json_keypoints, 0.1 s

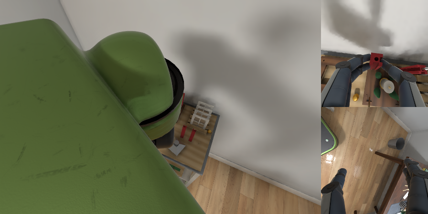R 340 -316 111, 40 -15 -90, 85 -31 43, 126, tips 0 -75 146, 12 74 147, -12 74 147. L 386 741 200, 47 47 -75, 70 -71 -1, 16, tips 0 18 145, 12 -15 146, -12 -15 146. Base. Head 68 55. Camera 59 70 998, 22 54 -82, 93 -38 0
{"right": {"points": [291.5, -298.2, 219.3, 277.5, -293.1, 79.6, 401.6, -338.5, 141.9], "thumb": [0.0, -74.9, 145.6], "index": [11.5, 73.7, 146.7], "middle": [-11.5, 73.7, 146.7]}, "left": {"points": [330.1, 684.3, 289.8, 398.9, 728.4, 200.1, 373.7, 753.9, 200.5], "thumb": [0.0, 18.0, 145.0], "index": [11.5, -14.5, 146.3], "middle": [-11.5, -15.2, 146.1]}, "base": [0.0, 0.0, 0.000], "head": [1.181, 0.952]}

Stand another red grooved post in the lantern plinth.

{"right": {"points": [291.4, -298.4, 219.3, 277.5, -293.1, 79.6, 401.6, -338.6, 141.8], "index": [11.5, 73.6, 146.8], "middle": [-11.5, 73.6, 146.8]}, "left": {"points": [329.7, 682.0, 260.0, 393.1, 731.2, 170.2, 378.7, 745.8, 170.3], "thumb": [0.0, 7.7, 140.8], "index": [11.5, -5.7, 142.9], "middle": [-11.5, -7.4, 143.2]}}
